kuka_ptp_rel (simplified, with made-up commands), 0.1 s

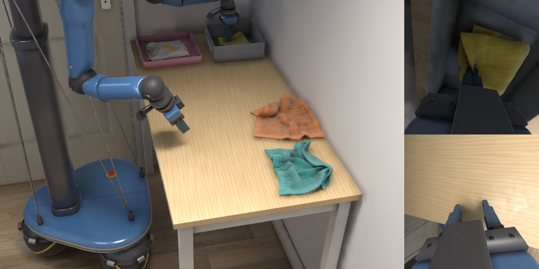R joints 47 -14 125 33 -106 -51, 348 -334 80, 41 32 -85, 30 -93 -21, 50. L joints 10 42 47 -3 -87 -1, 666 325 41, 3 5 -100, 14 -99 -5, 3. Torso joints 667. Base. Camera 147 -1751 1093, 15 79 -60, 98 -19 0

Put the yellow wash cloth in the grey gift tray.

L: PTP_REL {A1 0.05, A2 0.41, A3 -0.84, A4 -0.01, A5 0.42, A6 -0.03}
L: GRIP(2.2)
